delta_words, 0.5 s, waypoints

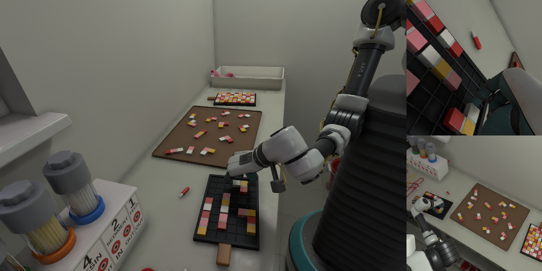R 81 492 490, 4 95 30, -98 -2 20, 27, tips 15 17 124, 15 74 126, 7 45 63, -10 43 56, -22 42 51. Base. Camera 526, -4 53 85, 100 7 0

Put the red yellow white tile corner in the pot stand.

R down 9 close 14t500501500i500499500m500500500r500500500l500500500 B500500500
